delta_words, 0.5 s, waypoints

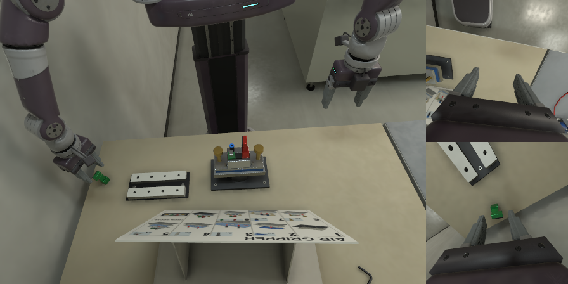R -435 634 372, 0 100 0, -38 0 -92, 49. L 300 526 489, 0 100 -1, 100 0 0, 76. Base. Camera 719, -8 81 58, 99 10 0

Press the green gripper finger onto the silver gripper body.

R down 8 tipaway 0 close 8 L right 0 B500500500
